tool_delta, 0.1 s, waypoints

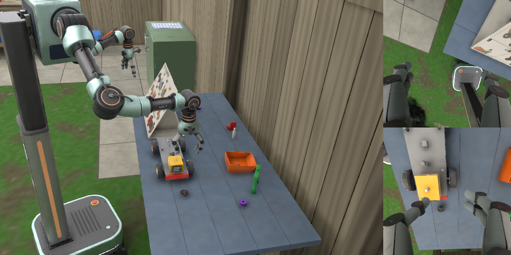R 14 826 1214, 0 100 0, 98 0 22, 65, tips 0 -42 145, 12 41 146, -12 40 146. L -353 788 2001, 0 100 0, 53 0 -85, 126, tips 0 75 145, 12 -74 147, -12 -74 147. Base. Camera 1778, 2 51 86, 100 -4 0

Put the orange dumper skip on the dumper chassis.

R499508511499499500501t500500500i500500500m500500500 L500500500500500500500 B500500500
